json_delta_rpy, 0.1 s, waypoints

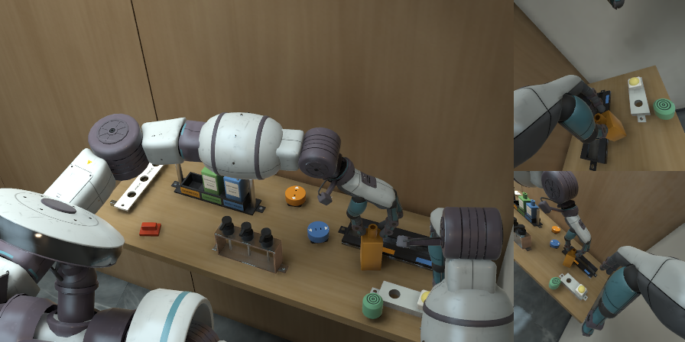R 358 -645 281, 1 0 -100, 100 0 1, 119, tips 21 -14 152, 30 130 154, 6 130 155. L 566 -511 129, 0 -1 -100, -21 98 -1, 28, tips 22 -34 153, 34 -82 155, 9 -83 154. Camera -487 -535 1301, 70 19 -68, 20 -98 -7

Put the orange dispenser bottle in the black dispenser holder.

{"right": {"position": {"x": 0.0, "y": 0.6, "z": 0.3}, "rotation": {"roll": 0.0, "pitch": 0.4, "yaw": 0.0}, "thumb": {"thumb_x": -0.1, "thumb_y": 0.1, "thumb_z": 0.0}, "index": {"index_x": 0.0, "index_y": -0.1, "index_z": 0.0}}, "left": {"rotation": {"roll": 0.4, "pitch": -0.1, "yaw": 0.8}, "grip": 0.16, "thumb": {"thumb_x": 0.1, "thumb_y": -4.2, "thumb_z": 0.0}, "index": {"index_x": 0.0, "index_y": 6.4, "index_z": 0.0}, "middle": {"middle_x": 0.0, "middle_y": 6.2, "middle_z": 0.0}}}
